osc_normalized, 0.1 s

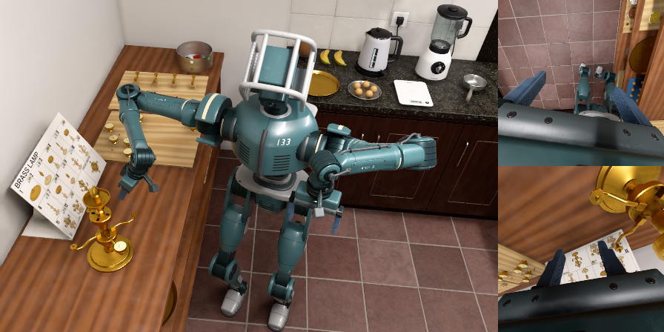R 286 -442 199, -1 -42 -91, 100 -3 0, 55. L 381 228 443, 0 0 -100, 0 -100 0, 110. Base. Camera 1219 319 1407, -69 -23 -68, -36 93 4

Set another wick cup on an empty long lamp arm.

[-0.119, -0.129, -0.043, 0.013, -0.004, -0.109, 0.00, 0.000, 0.000, 0.000, 0.000, 0.000, 0.000, -1.00, 0.000, 0.000, 0.000]
